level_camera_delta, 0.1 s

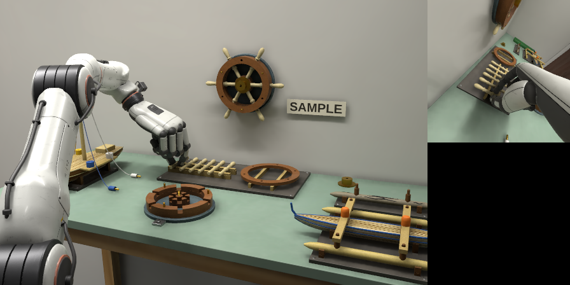R -131 400 1231, 9 99 8, 91 -5 -41, 0, tips 32 60 175, 32 87 178, 8 51 103, -13 47 96, -28 48 88. Base. Camera 436, -1 27 96, 100 3 0

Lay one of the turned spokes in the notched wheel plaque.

R501477493500494500500t501506499i499495498r499500499l501501500 B500500500
